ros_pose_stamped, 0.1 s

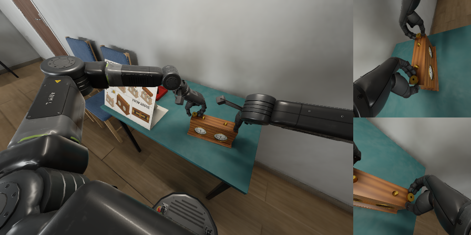R 487 -84 922, 0 -1 -100, 98 -20 0, 29, tips 15 25 124, 24 69 125, 6 69 125, -10 41 61, -22 40 55. L 485 112 922, 0 0 -100, -50 86 0, 30, tips 15 -24 124, 24 -69 125, 6 -69 125, -10 -41 62, -21 -39 56. Base. Camera 99 32 1348, 59 27 -76, 39 -92 -3
right_pose: {position: {x: 0.4872, y: -0.0835, z: 0.9220}, orientation: {x: 0.775, y: 0.632, z: -0.004, w: 0.004}}
right_gripper: {position: 0.0294}
right_thumb: {thumb_x: 0.0153, thumb_y: 0.0246, thumb_z: 0.1243}
right_index: {index_x: 0.0241, index_y: 0.0689, index_z: 0.1249}
right_middle: {middle_x: 0.0062, middle_y: 0.0691, middle_z: 0.1251}
right_ring: {ring_x: -0.0099, ring_y: 0.0414, ring_z: 0.0605}
right_little: {little_x: -0.0217, little_y: 0.0401, little_z: 0.0548}
left_pose: {position: {x: 0.4849, y: 0.1121, z: 0.9217}, orientation: {x: 0.260, y: -0.965, z: -0.001, w: 0.001}}
left_gripper: {position: 0.0298}
left_thumb: {thumb_x: 0.0153, thumb_y: -0.0242, thumb_z: 0.1243}
left_index: {index_x: 0.0236, index_y: -0.0692, index_z: 0.1248}
left_middle: {middle_x: 0.0062, middle_y: -0.0689, middle_z: 0.1246}
left_ring: {ring_x: -0.0102, ring_y: -0.0412, ring_z: 0.0619}
left_little: {little_x: -0.0215, little_y: -0.0393, little_z: 0.0556}
base: {forward: 0.0000, left: 0.0000, turn_left: 0.000}

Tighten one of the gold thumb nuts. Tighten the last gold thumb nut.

right_pose: {position: {x: 0.4877, y: -0.0847, z: 0.9219}, orientation: {x: 0.668, y: 0.744, z: -0.004, w: 0.001}}
right_gripper: {position: 0.0305}
right_thumb: {thumb_x: 0.0154, thumb_y: 0.0246, thumb_z: 0.1243}
right_index: {index_x: 0.0241, index_y: 0.0690, index_z: 0.1249}
right_middle: {middle_x: 0.0061, middle_y: 0.0691, middle_z: 0.1250}
right_ring: {ring_x: -0.0099, ring_y: 0.0395, ring_z: 0.0644}
right_little: {little_x: -0.0211, little_y: 0.0398, little_z: 0.0579}
left_pose: {position: {x: 0.4849, y: 0.1110, z: 0.9213}, orientation: {x: 0.406, y: -0.914, z: 0.000, w: 0.002}}
left_gripper: {position: 0.0310}
left_thumb: {thumb_x: 0.0147, thumb_y: -0.0236, thumb_z: 0.1243}
left_index: {index_x: 0.0236, index_y: -0.0693, index_z: 0.1248}
left_middle: {middle_x: 0.0062, middle_y: -0.0690, middle_z: 0.1246}
left_ring: {ring_x: -0.0102, ring_y: -0.0414, ring_z: 0.0641}
left_little: {little_x: -0.0212, little_y: -0.0393, little_z: 0.0582}
